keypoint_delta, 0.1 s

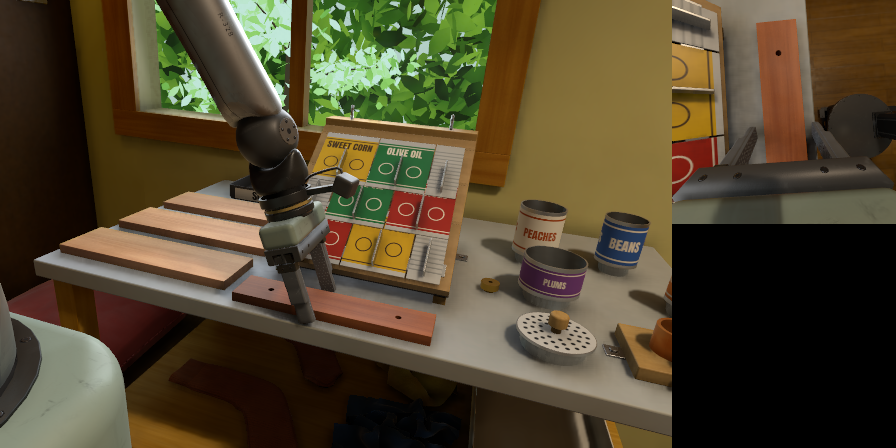R -6 310 549, 33 94 -11, -30 0 -95, 78. Base. Camera 326, 2 34 94, 100 -6 0

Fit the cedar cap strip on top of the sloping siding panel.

R500499499488499464512500540 B500500500
